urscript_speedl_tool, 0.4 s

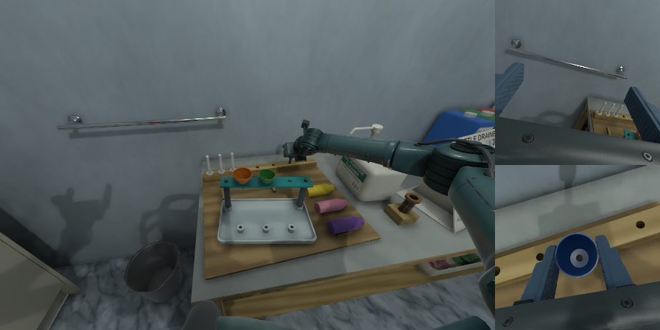R 186 399 625, -6 69 72, 100 -2 10, 40. L -368 -13 135, -10 17 98, 99 -7 11, 110. Base. Head -12 36. Camera 512, 0 59 81, 100 0 0

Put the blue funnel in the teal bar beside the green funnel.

speedl(in_tool([-0.060, -0.070, -0.210, 0.01, 0.01, 0.01]), a=5) # right
rq_move(171) # right
speedl(in_tool([0.000, 0.000, 0.000, 0.00, 0.00, 0.00]), a=5) # left
rq_move(0) # left
set_base([0.000, 0.000, 0.000])
set_head([0.00, 0.00])
